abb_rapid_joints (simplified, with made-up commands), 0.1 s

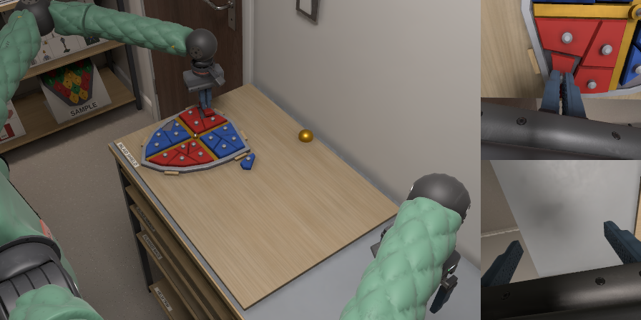R joints -7 114 13 108 114 -87 22, 622 -581 272, 0 0 -100, 0 100 0, 110. L joints 96 54 -97 108 -87 87 -49, 748 272 63, 0 0 -100, -97 23 0, 6. Torso joints 517. Base. Camera 82 -834 1084, 42 58 -70, 81 -59 -1
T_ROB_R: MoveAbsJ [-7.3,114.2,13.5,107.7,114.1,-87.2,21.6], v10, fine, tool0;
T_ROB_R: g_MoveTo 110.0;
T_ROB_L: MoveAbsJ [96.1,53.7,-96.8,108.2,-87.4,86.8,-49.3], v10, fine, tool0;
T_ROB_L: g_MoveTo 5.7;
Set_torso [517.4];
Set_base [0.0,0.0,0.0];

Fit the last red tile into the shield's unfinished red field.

T_ROB_L: MoveAbsJ [95.5,53.8,-96.9,108.2,-87.9,86.3,-49.4], v50, fine, tool0;
T_ROB_L: g_MoveTo 0.0;
Set_base [0.0,-0.1,0.0];
